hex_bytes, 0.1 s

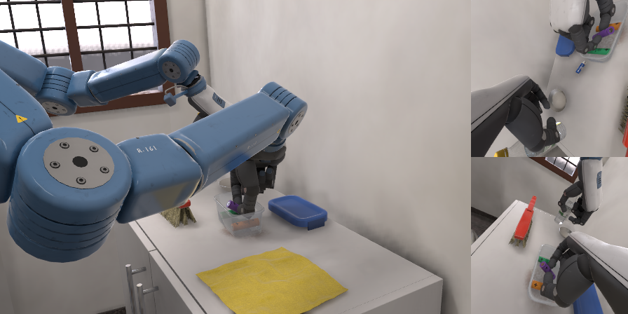R -9 384 903, -14 99 -5, -20 2 98, 2, tips 24 49 155, 26 81 157, 9 64 89, -15 61 79, -31 60 72. L -78 323 1145, -23 90 36, -97 -26 2, 12, tips 24 -43 155, 25 -90 156, 9 -62 105, -14 -57 94, -30 -56 85. Camera 417, -2 27 96, 100 6 0

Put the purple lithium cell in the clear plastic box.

7FA7FE7ED800800800F928008008007F980D801800800800800800800800800800800800800800800800EA9800800800800800800800800800800800800800800800
